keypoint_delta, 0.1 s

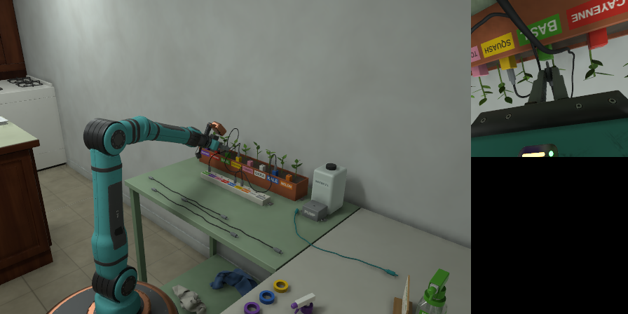R -42 678 1816, 73 44 52, -59 0 81, 12. Base. Camera 816, 0 37 93, 100 -1 0

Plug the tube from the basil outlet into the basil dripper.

R503503502493499510507499490
